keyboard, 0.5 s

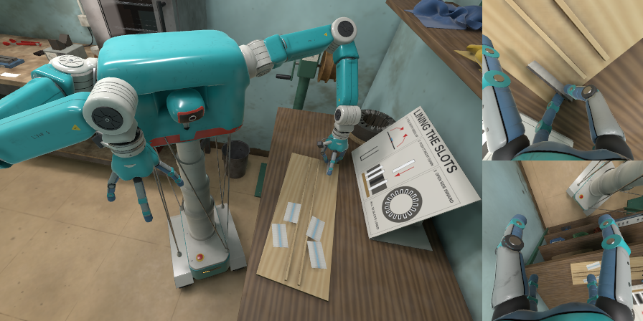R -196 421 322, 0 100 0, 95 0 31, 126, tips 0 -73 123, 72 0 123, 0 72 123, -72 0 123. L 390 678 682, -2 99 -10, -93 2 35, 5, tips 0 12 123, 101 0 103, 0 -6 123, -102 0 103. Base. Camera 1605, 2 71 71, 100 -3 0

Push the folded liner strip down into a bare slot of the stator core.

L> x2 thumb 0 -3 -1 middle 0 -3 0
